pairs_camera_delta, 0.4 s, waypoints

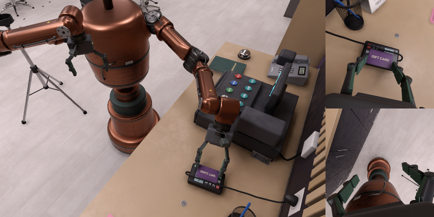R -345 -175 990, 2 65 76, -98 16 -11, 138. L 191 243 839, -17 92 35, -93 -27 26, 85. Camera 850, -2 -65 -76

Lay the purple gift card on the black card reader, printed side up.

R: position x=+0 y=-1 z=+0 rotation rx=+0.0 ry=+0.1 rz=+0.0 | L: position x=+0 y=+0 z=+1 rotation rx=+0.1 ry=+0.0 rz=-0.1 grip=+14
